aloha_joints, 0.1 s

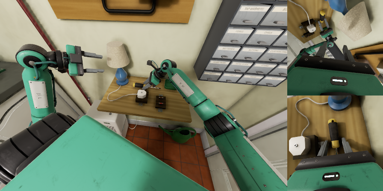R joints 65 -11 -60 65 -100 79 -47, 562 277 879, -23 60 -77, 93 36 1, 46. L joints -7 48 61 139 -83 85 -53, 383 420 1095, 80 -45 -39, 57 42 70, 54. Torso joints 542. Camera 123 41 1331, 58 32 -75, 49 -87 0
[-0.123, 0.838, 1.073, 2.431, -1.440, 1.491, -0.919, 0.49, 1.130, -0.183, -1.046, 1.131, -1.743, 1.383, -0.823, 0.42, 0.542]

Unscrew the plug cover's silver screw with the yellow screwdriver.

[-0.123, 0.838, 1.073, 2.431, -1.440, 1.491, -0.919, 0.49, 1.131, -0.182, -1.045, 1.134, -1.742, 1.386, -0.821, 0.06, 0.542]
